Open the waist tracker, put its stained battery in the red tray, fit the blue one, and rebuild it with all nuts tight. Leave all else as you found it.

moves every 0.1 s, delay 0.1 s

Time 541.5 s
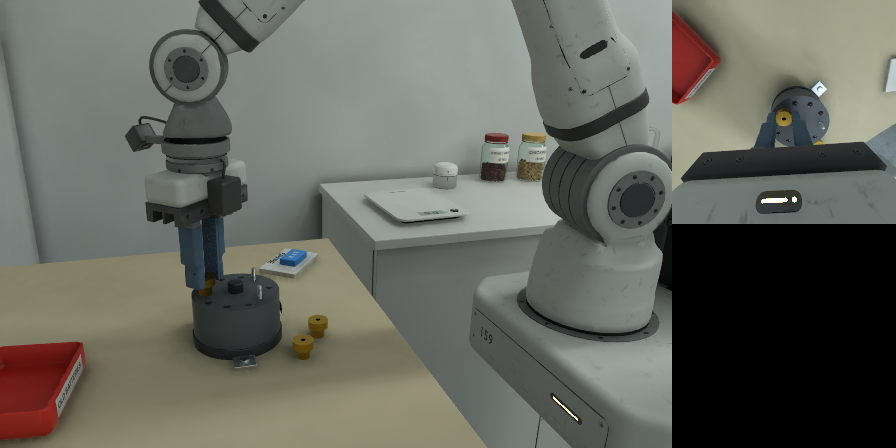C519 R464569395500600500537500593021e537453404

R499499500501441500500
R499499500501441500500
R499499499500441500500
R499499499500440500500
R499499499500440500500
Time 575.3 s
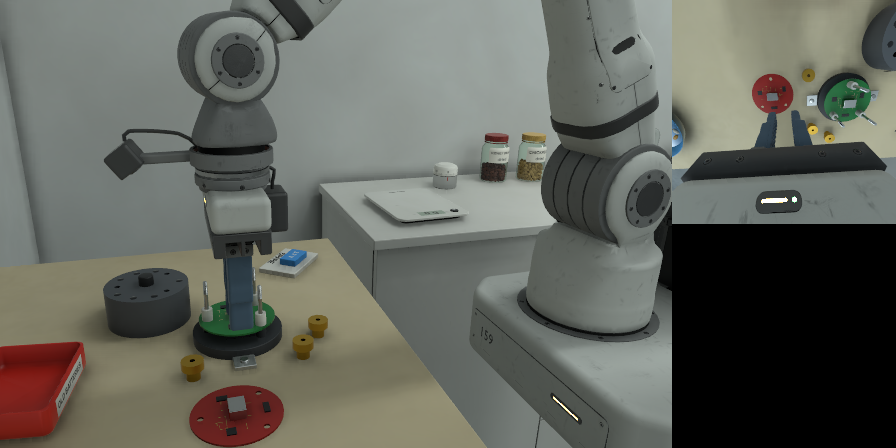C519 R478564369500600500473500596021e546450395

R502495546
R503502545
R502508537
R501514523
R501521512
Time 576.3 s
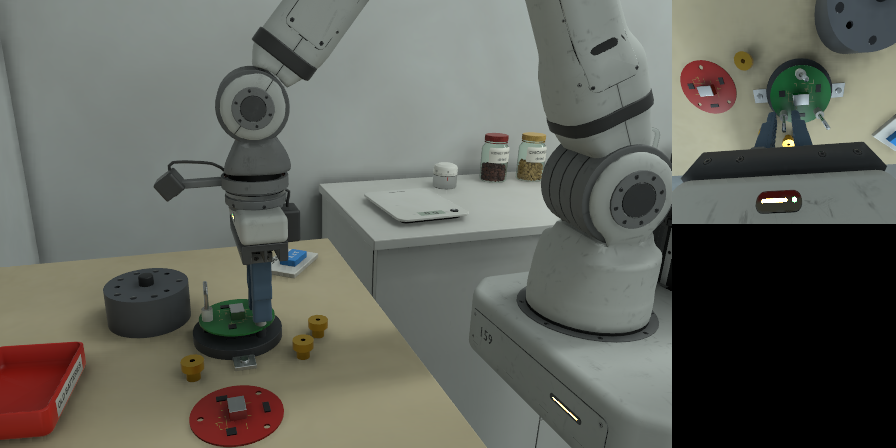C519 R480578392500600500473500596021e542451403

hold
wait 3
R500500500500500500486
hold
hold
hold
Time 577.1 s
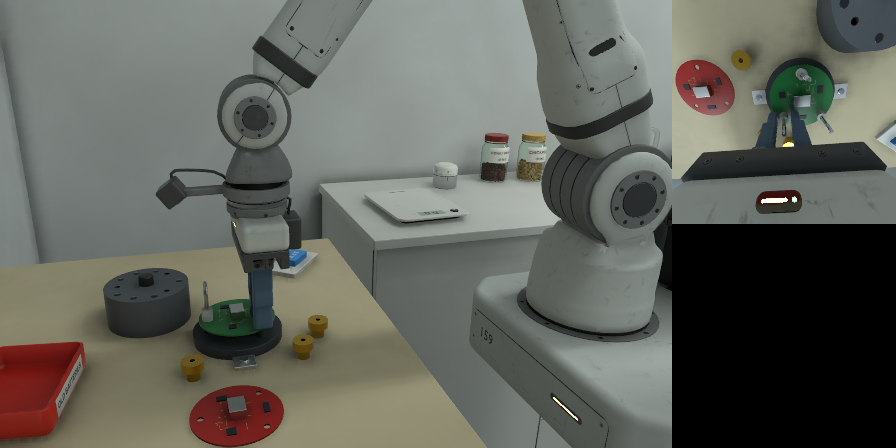C519 R480580393500600500473500596015e541451402

hold
hold
R500496500
R500486500
R500477500
R500471500
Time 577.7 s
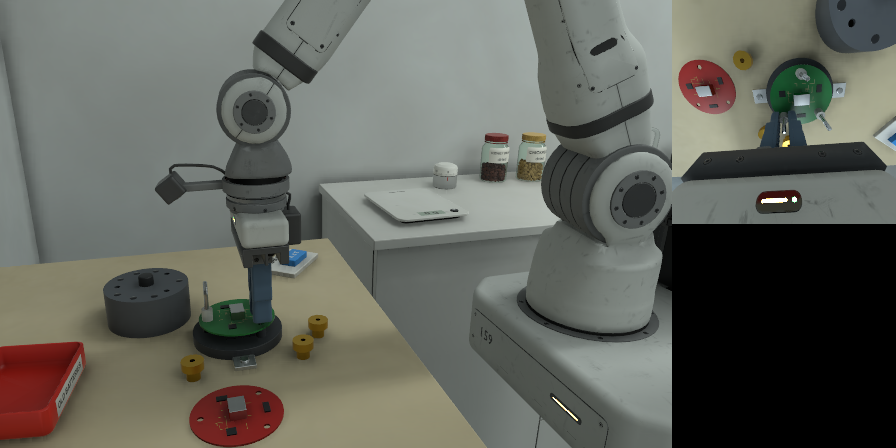C519 R480577393500600500473500596011e543450403

R500470500
R501471500
R503476495
R508484484
R513494474
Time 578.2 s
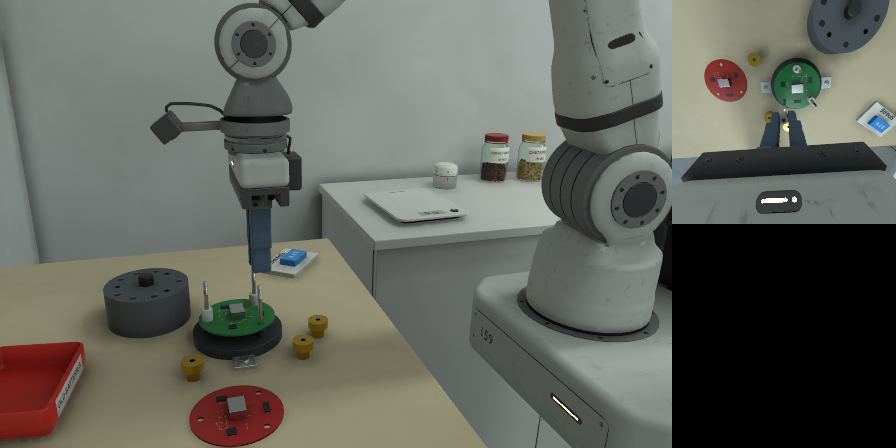C519 R480562392500600500473500596011e553447404

R516508468
R514523470
R509537480
R505544490
R502541496
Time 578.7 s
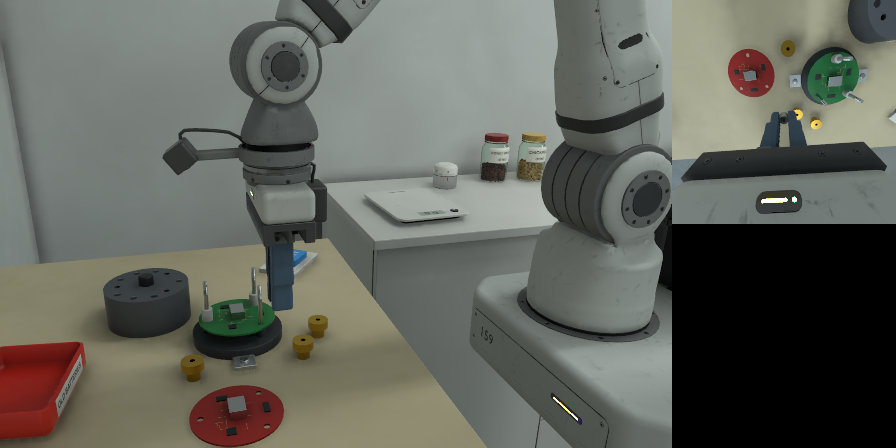C519 R487569378500600501473499596011e551448399

R501534499
R501525500
R500516500
R500507500
hold
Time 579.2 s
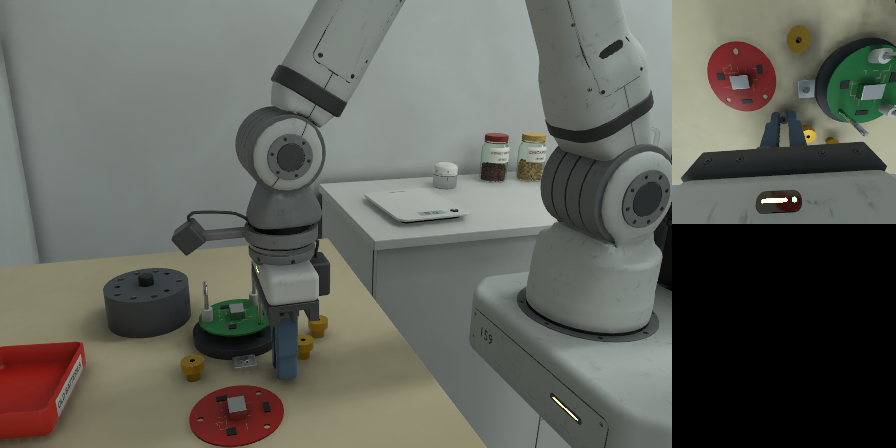C519 R487586377500600500473500596011e539453395

hold
R500500500500500500510
hold
hold
hold
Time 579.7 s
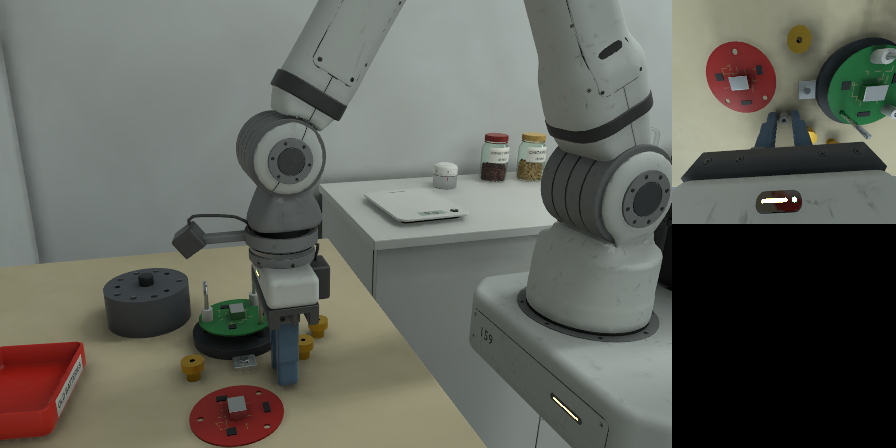C519 R487587377500600500473500596021e539453395

R500495500
R500484500
R500470502
R499458506
R496455511
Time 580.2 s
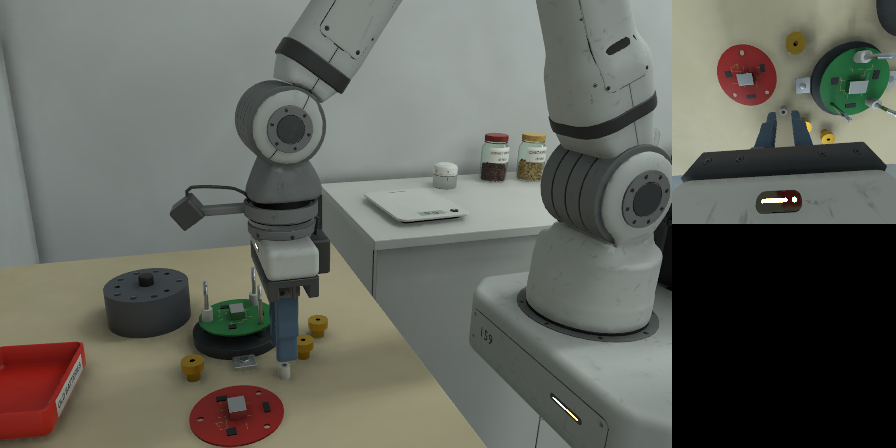C519 R487577377500600500473500596021e545450397

R493461519
R488472528
R484485538
R482495543
R484502542
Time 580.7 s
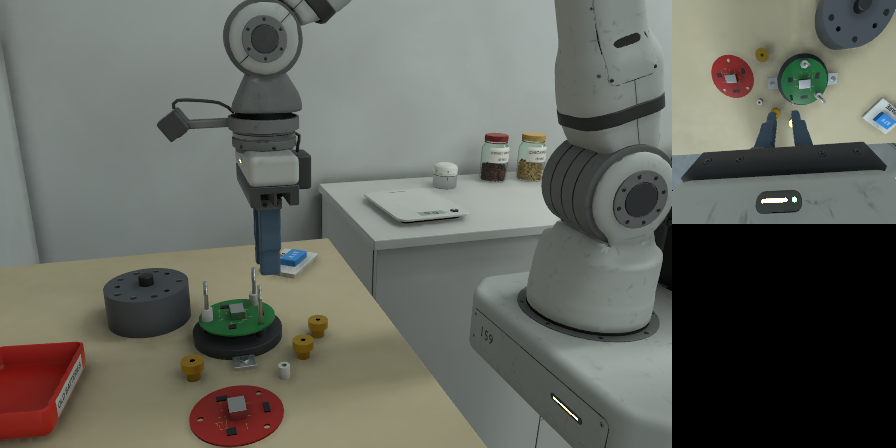C519 R481562392500600500473500596021e555446404

R487508534
R491514522
R495521511
R498529504
R499532501
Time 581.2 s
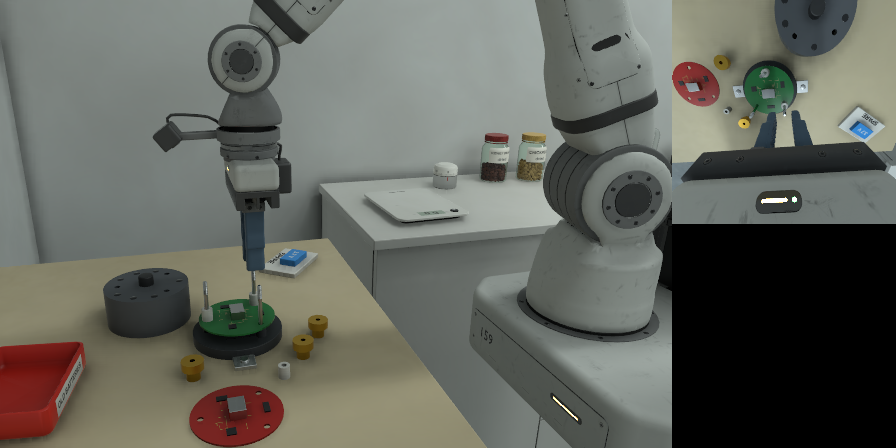C519 R476569405500600500473500596021e547448408

R500527500
R500518500
R501508500
hold
R500500500
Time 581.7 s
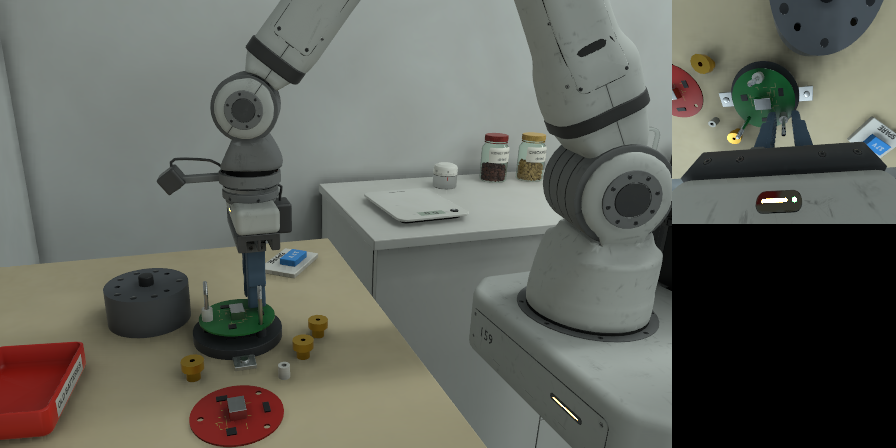C519 R476579405500600500473500596021e539452407

hold
R500500500500500500485
hold
hold
hold
hold
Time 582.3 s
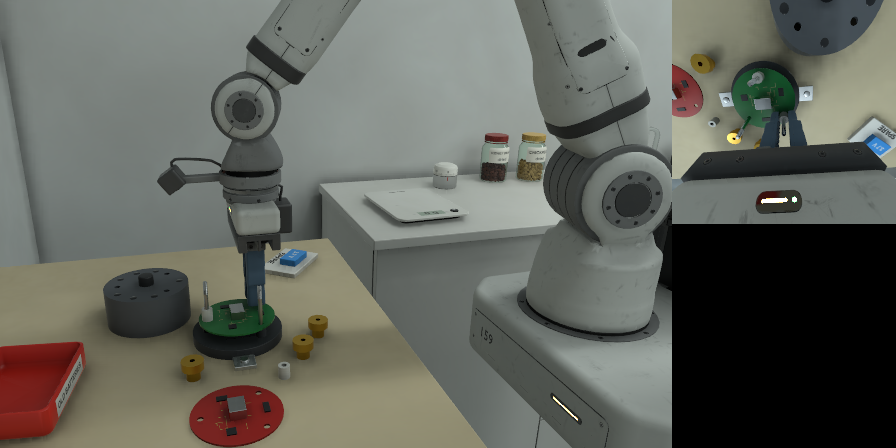C519 R476580405500600500473500596012e539452407

hold
R500495500
R500485500
R500475500
R500469500
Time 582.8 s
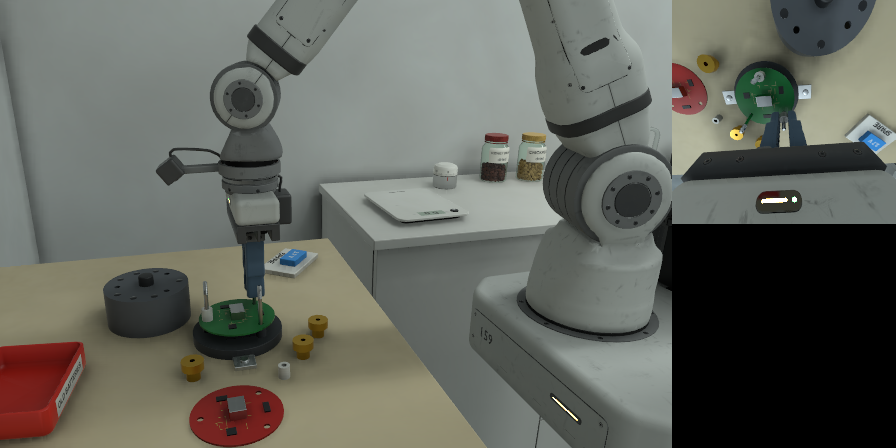C519 R476575405500600500473500596011e541451407

R501469500
R502472500
R506477502
R515485506
R522495508
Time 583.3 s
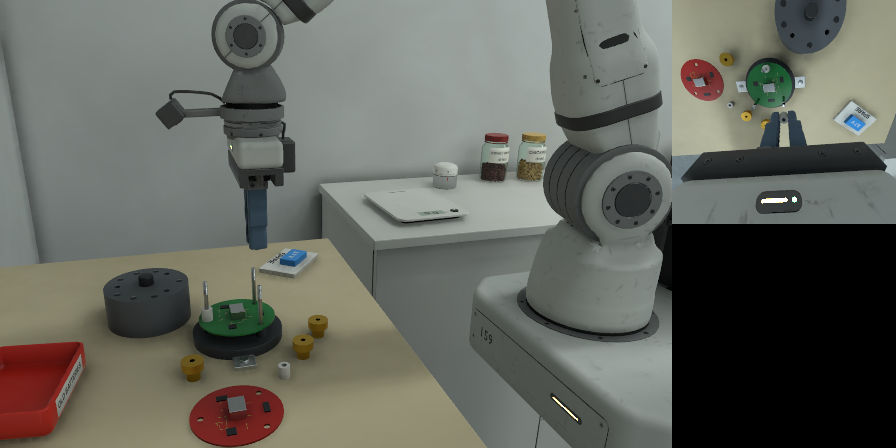C519 R478561406500600500473500596011e552447408

R523506508
R519518507
R514534505
R509543503
R504544502
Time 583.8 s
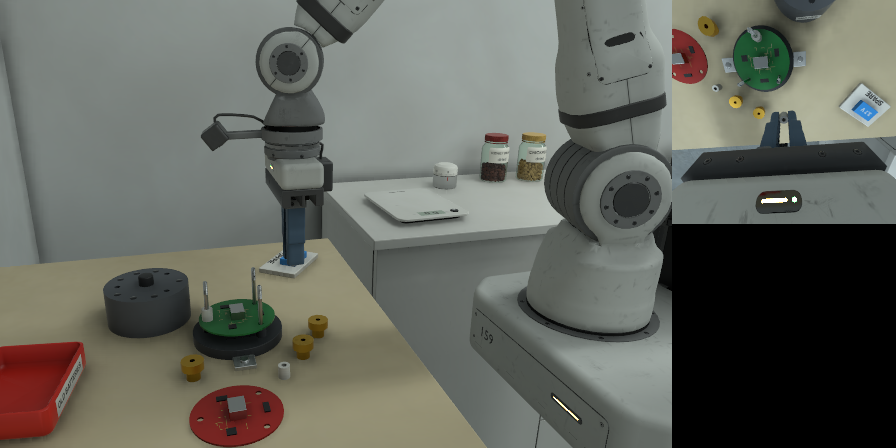C519 R489571409500600500473500596011e556446409

R502538501
R501528500
R500518500
R500508500
hold
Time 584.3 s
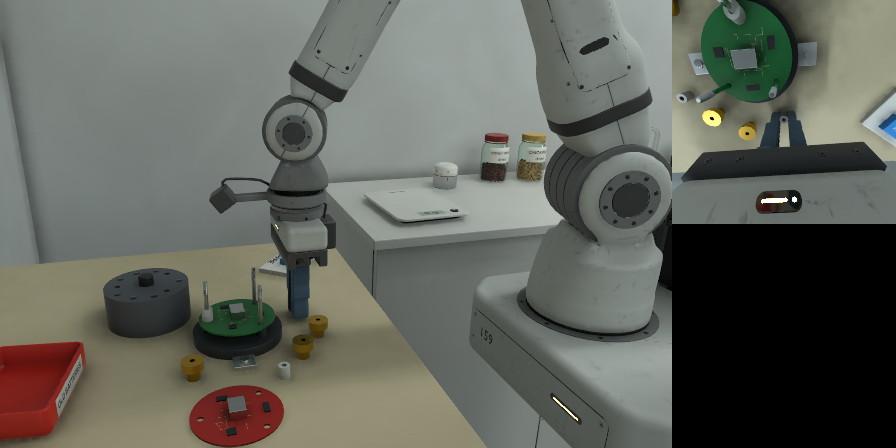C519 R489586410500600500473500596012e542450409

hold
R500501500500500500510
hold
hold
hold
R500495500
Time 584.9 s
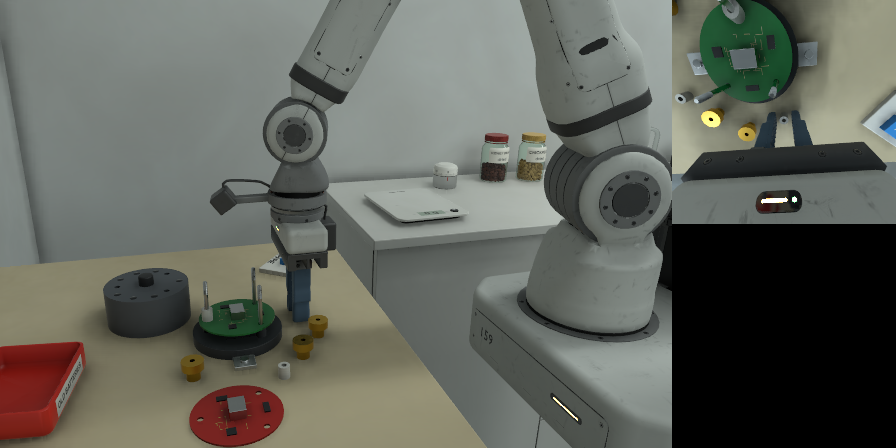C519 R489587410500600500473500596021e541451409

R500483500
R500470500
R499457499
R495454497
R488460493
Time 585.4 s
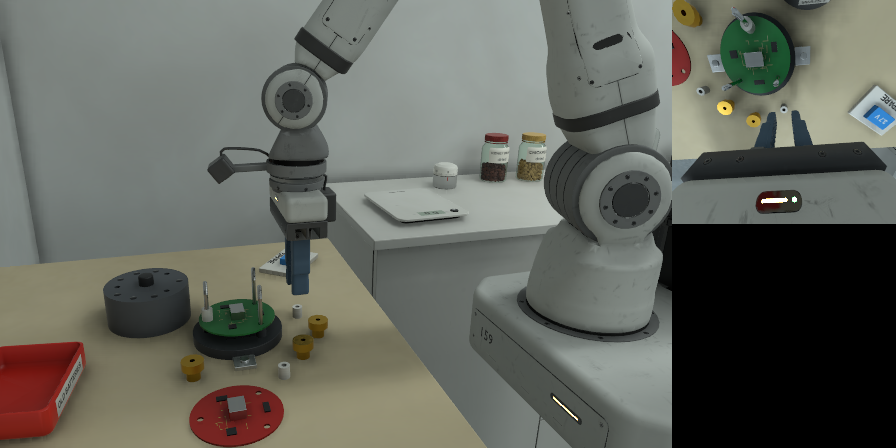C519 R489575409499600500473500596021e552447409

R479470487
R468481481
R462492478
R460502477
R465509479
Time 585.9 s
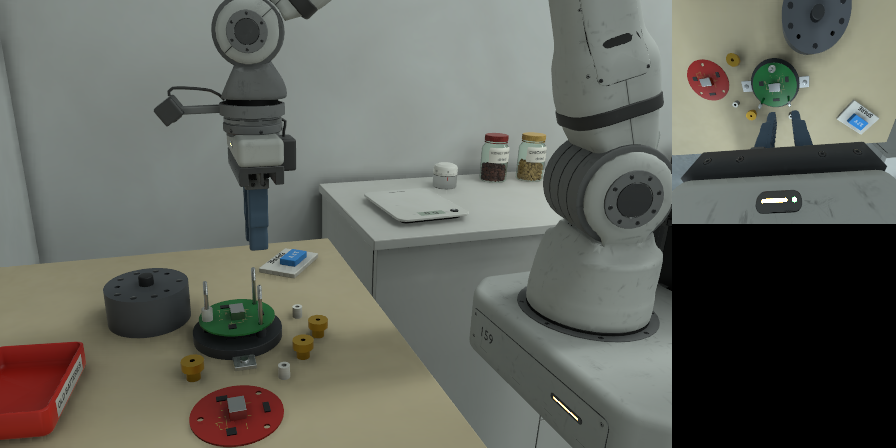C519 R476560402500600500473500596021e551447407

R476517486
R486524492
R494531497
R499533499
R501528500
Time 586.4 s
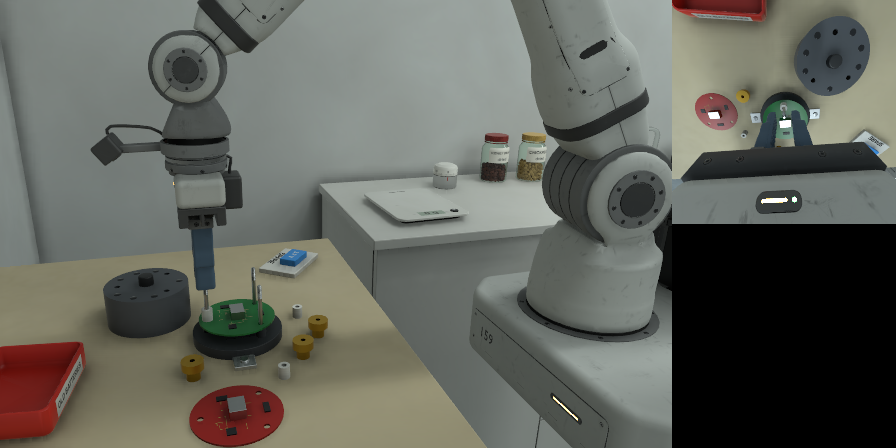C519 R464571395500600500473500596021e535453403

R500518500
R500508500
hold
hold
hold
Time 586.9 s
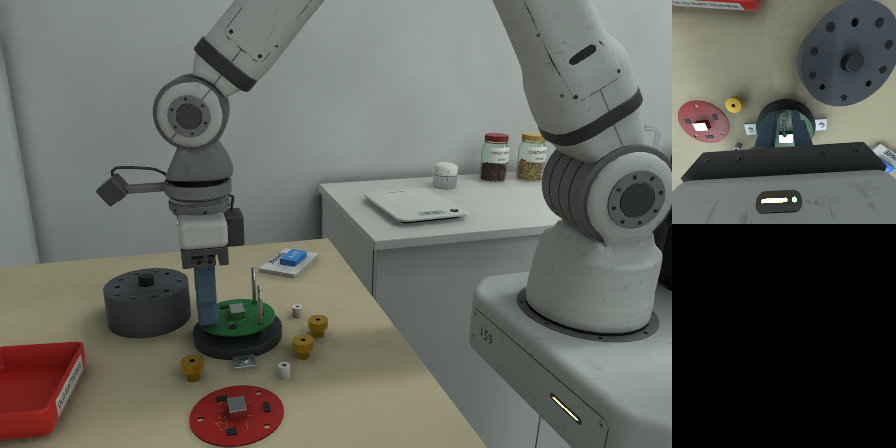C519 R464580395500600500473500596021e530456403

R500500500500500500485
hold
hold
hold
hold
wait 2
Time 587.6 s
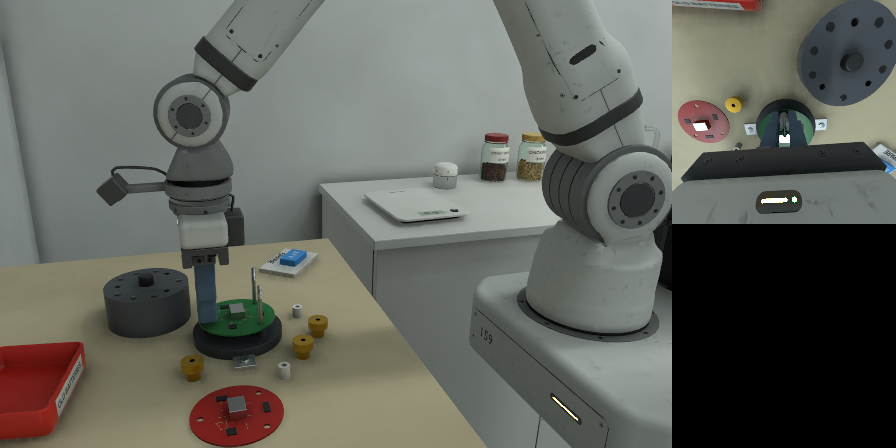C519 R464580395500600500473500596012e530456403

hold
R500495500
R500484500
R501475500
R501469501
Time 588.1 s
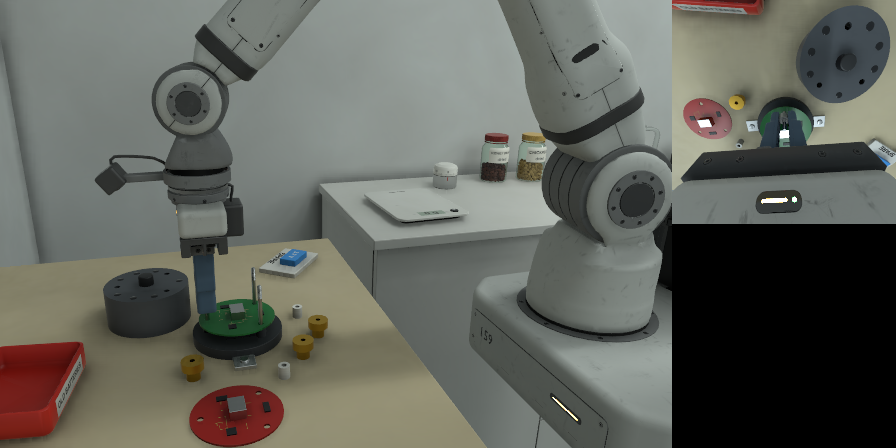C519 R464575395500600500473500596011e532455403

R500468500
R500471499
R496477495
R489486486
R485496480
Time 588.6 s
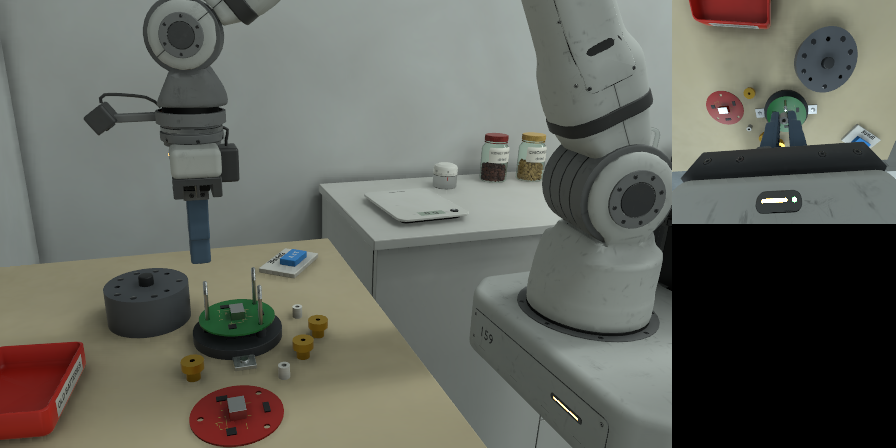C519 R463560393500600500473500596011e540451404

R485506480
R487518483
R490533488
R493543492
R497544496
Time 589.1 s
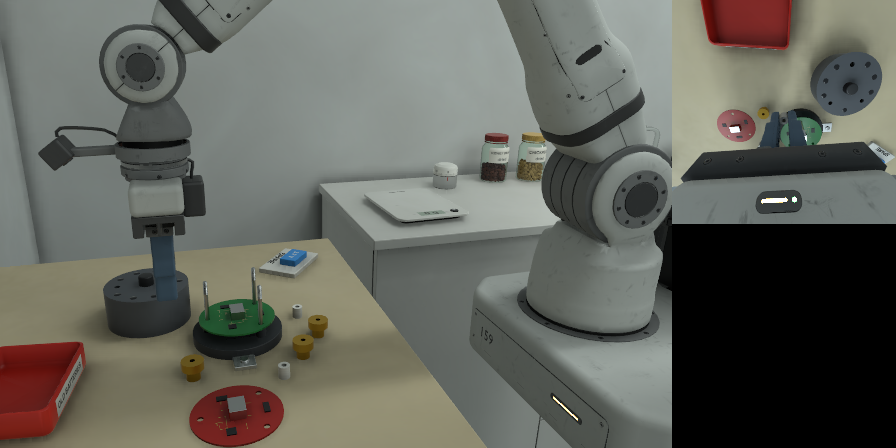C519 R456570384500600500473500596011e531456399

R499538499
R500529500
R500518500
R501508500
hold
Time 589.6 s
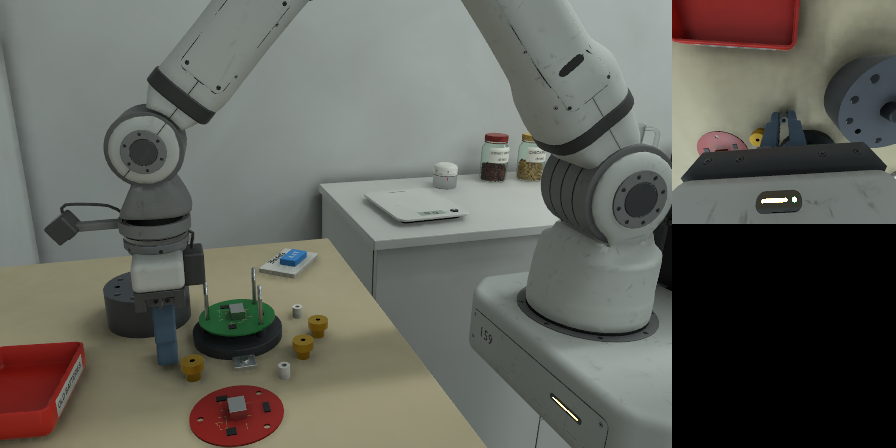C519 R455586384500600500473500596011e521463397

hold
hold
R500501500500500500510
hold
hold
hold
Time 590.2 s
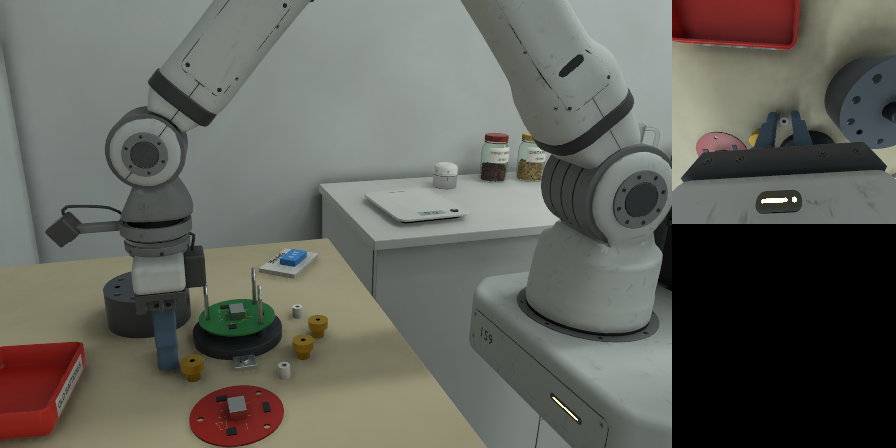C519 R455587384500600500473500596021e521463397

R500494500
R500483500
R501469500
R501456501
R505450504500500500509
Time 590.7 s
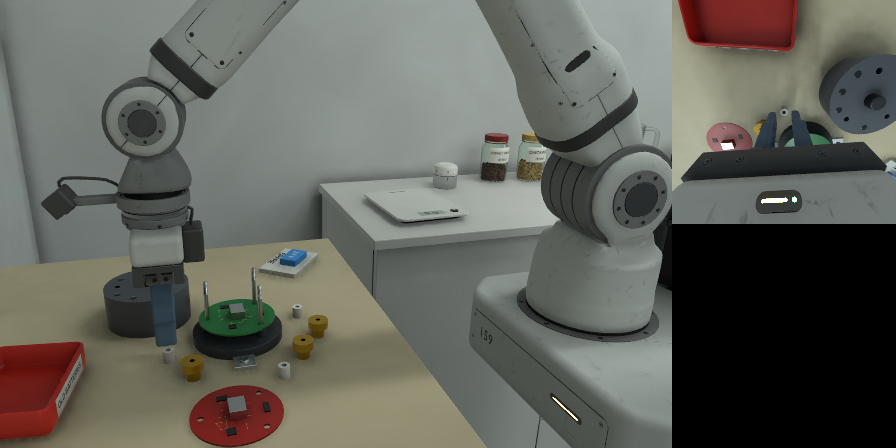C519 R455577384500600500473500596021e525460398

R514453511
R524464519
R533482527
R534501528
R525518520
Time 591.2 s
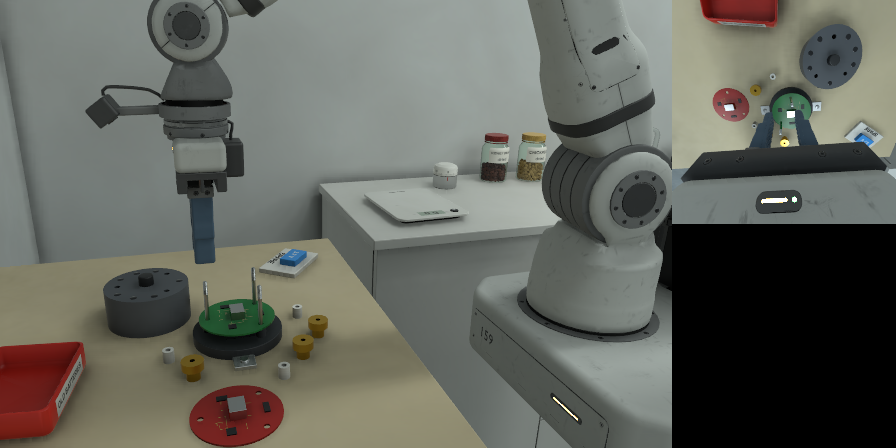C519 R467559393499600500473500596030e543450403

R513530510
R504537504
R501537501
R500529500
R500519500
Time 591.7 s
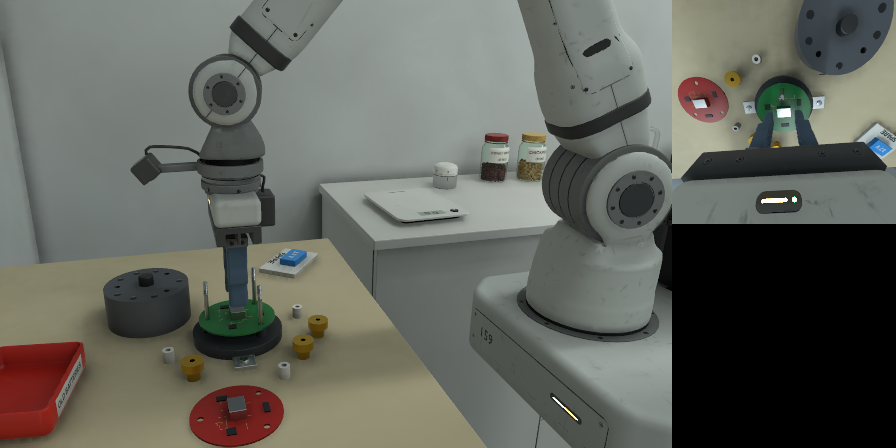C519 R472576397500600500473500596030e539452404

hold
R500501500
hold
R500500500
R500500500500500500483
hold
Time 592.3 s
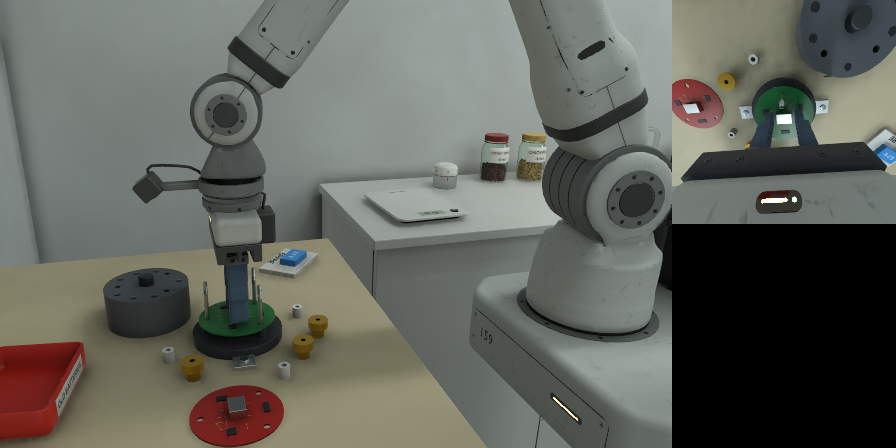C519 R472580397500600500473500596030e536453404

hold
hold
hold
hold
R500495500
R500485500500500500490
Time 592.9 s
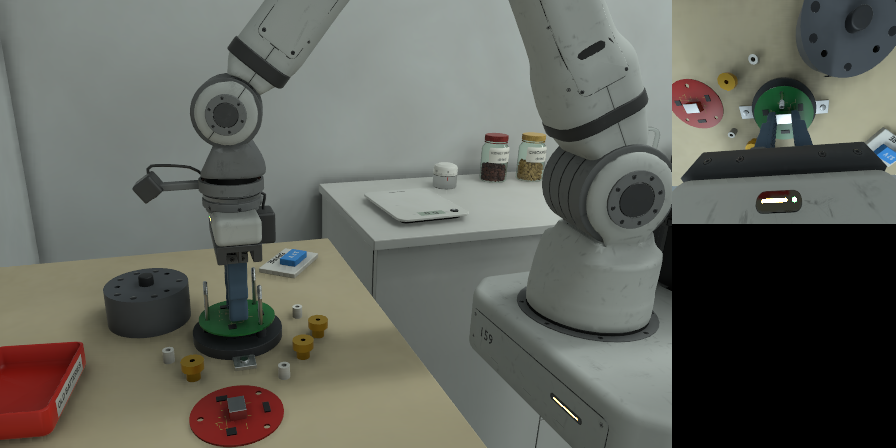C519 R472580397500600500473500596021e536453404

R501474500
R501468500
R500466500
R499464499
R496468492
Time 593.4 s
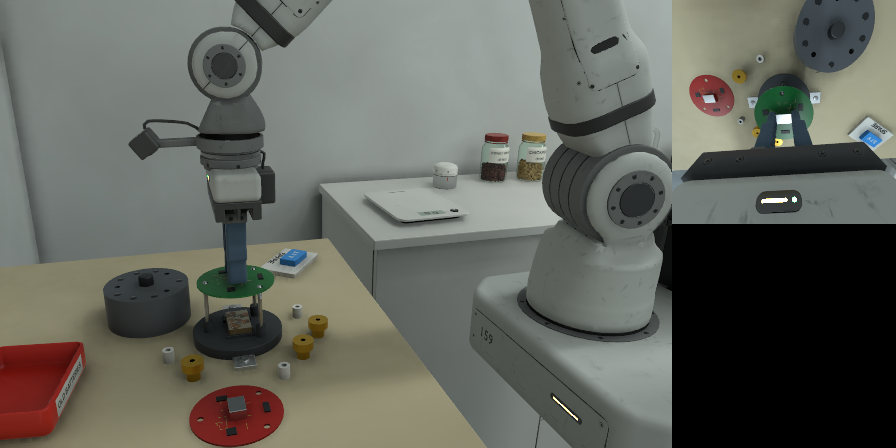C519 R472566397499600500473500596021e545449405

R489481477
R482496463500500499500
R477508455
R477515453
R477520454
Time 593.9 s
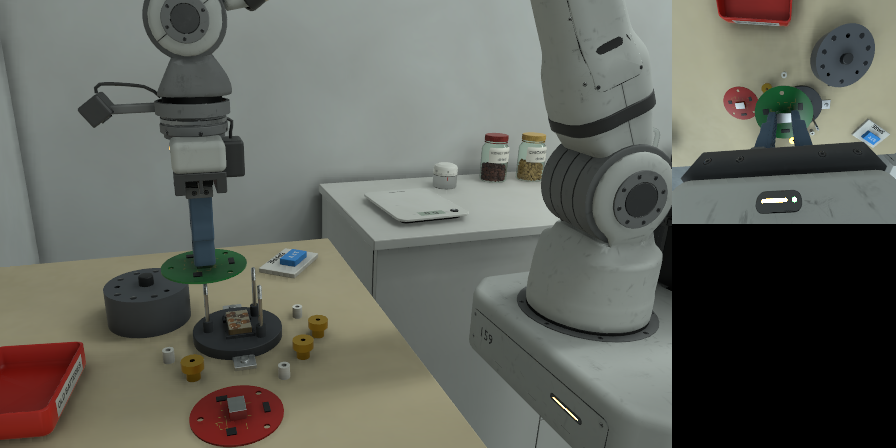C519 R465559383501600501473500596021e542451400

R478524456
R480529459
R484534467
R491538482
R496537494
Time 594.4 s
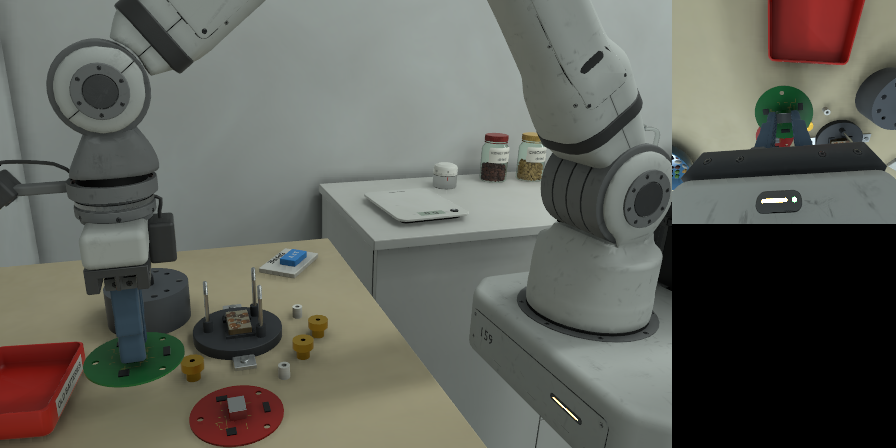C519 R454573361501600501473500596021e525462388

R500529500
R501519500
R500508500
hold
hold
